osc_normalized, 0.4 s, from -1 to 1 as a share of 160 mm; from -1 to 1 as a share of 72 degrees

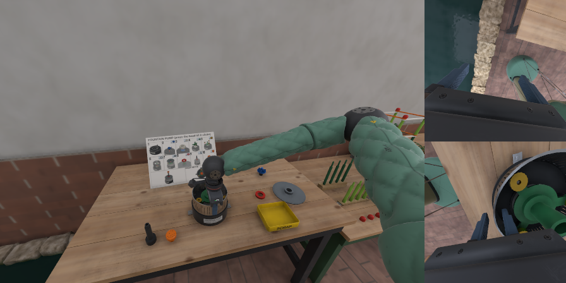R 581 -119 108, 0 0 -100, 100 -1 0, 30. L 386 578 342, 0 0 -100, 0 -100 0, 110. Base. Camera 148 -16 640, 88 -19 -44, -21 -98 0

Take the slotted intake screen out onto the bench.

[0.004, 0.000, -0.001, -0.002, 0.001, 0.000, 1.00, 0.000, 0.000, 0.000, 0.000, 0.000, 0.000, -1.00, 0.000, 0.000, 0.000]
